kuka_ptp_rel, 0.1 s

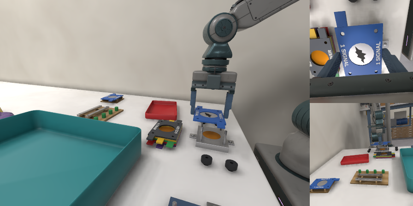R joints -5 -4 7 125 1 60 102, 380 71 86, -1 0 -100, -100 1 1, 83. Torso joints 374. Base. Camera 416 521 231, 28 -92 -28, -96 -29 2

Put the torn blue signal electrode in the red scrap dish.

PTP_REL {A1 1.34, A2 2.76, A3 -1.39, A4 -2.99, A5 -0.20, A6 0.36, A7 -4.10}
GRIP(78.6)
